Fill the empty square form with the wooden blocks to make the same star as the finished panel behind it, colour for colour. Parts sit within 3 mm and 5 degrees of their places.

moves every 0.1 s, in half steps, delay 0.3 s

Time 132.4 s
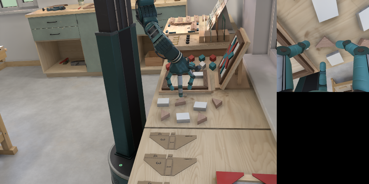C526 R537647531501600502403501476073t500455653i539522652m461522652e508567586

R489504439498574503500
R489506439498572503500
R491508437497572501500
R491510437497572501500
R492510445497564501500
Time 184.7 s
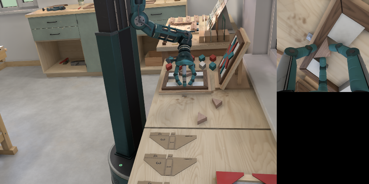C526 R547655567493595470517531594036t500473652i523513653m477513653e497573594

R498482499
hold
R500496500
hold
hold
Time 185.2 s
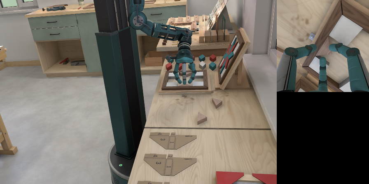C526 R547651566494595470517531593036t500473652i523513653m477513653e495573594

R502494489502498501500t500497500i502501500m498501500
R502488475503496502500
R504486450506492502500m498501500
R507486426509486501500
R508488406512482500500
R509492389513480501500
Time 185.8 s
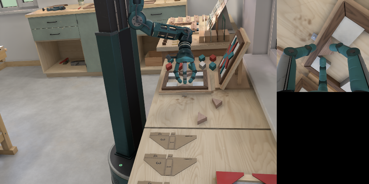C526 R548649563493596471515529595040t500471652i525514653m476514653e493573596

R510494381513478501500
R511498379513478501500
R509502378513478499500
R509504378513478499500
R509506378513478499500
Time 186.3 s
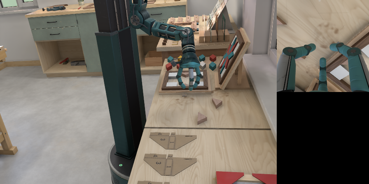C526 R550647535496599484497516599041t500470652i525514653m475514653e503574598

R510508381511480498500
R508512398510482499500
R507514419508484498500
R504516446506490499500
R502516468503494499500
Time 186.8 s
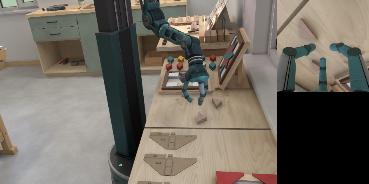C526 R553649503499600496478504597041t500470652i525514653m475514653e518570573

R501510487
hold
hold
R500514500
R501530498
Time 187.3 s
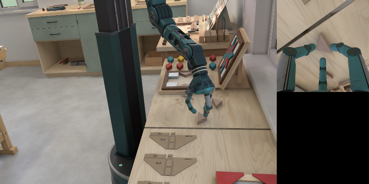C526 R553653492500600501471499596041t500470652i525514653m475514653e522565562

R499534497
R501530498
R500516500
R500504500498500499500
hold
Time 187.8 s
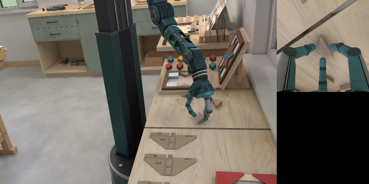C526 R553659492500600500471500596041t500470652i525514653m475514653e525561556

hold
Rt500502500i497498500m503498500
Rt500505500i495497500m505497500
hold
Rt500505500i495497500m505497500
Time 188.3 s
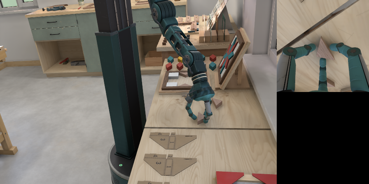C526 R553660492500600500471500596041t500470652i525514653m475514653e525561555

Rt500505500
Rt500501499i496498498m504498498
Rt500504498i492496496m507496496
hold
R500498500
